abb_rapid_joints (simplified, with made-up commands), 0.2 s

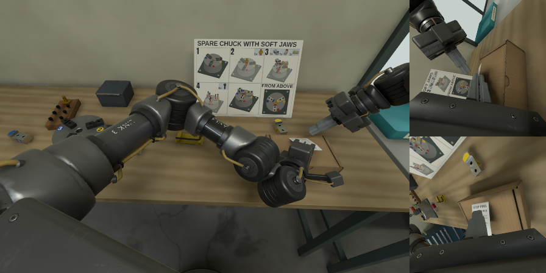R joints 111 24 -127 77 -33 47 -28, 619 -133 129, -10 56 -82, 14 -81 -57, 0. L joints 80 1 -103 110 -17 -87 39, 546 -123 115, 90 -35 -26, -32 -12 -94, 0. Torso joints 671. Base. Head 22 47. Camera 124 29 527, 63 25 -73, 37 -93 0
T_ROB_R: MoveAbsJ [111.1,24.3,-126.7,77.1,-33.4,47.2,-28.0], v10, fine, tool0;
T_ROB_R: g_MoveTo 0.0;
T_ROB_L: MoveAbsJ [80.0,1.2,-102.7,109.8,-17.1,-87.2,38.6], v10, fine, tool0;
T_ROB_L: g_MoveTo 0.3;
Set_torso [671.3];
Set_base [0.0,0.0,0.0];
Set_head [21.8,46.9];

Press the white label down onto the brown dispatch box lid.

T_ROB_R: MoveAbsJ [109.6,23.7,-125.5,78.7,-32.8,44.3,-26.8], v100, fine, tool0;
T_ROB_R: g_MoveTo 0.2;
T_ROB_L: MoveAbsJ [80.8,-0.1,-106.0,109.4,-16.3,-87.8,41.1], v80, fine, tool0;
T_ROB_L: g_MoveTo 0.5;
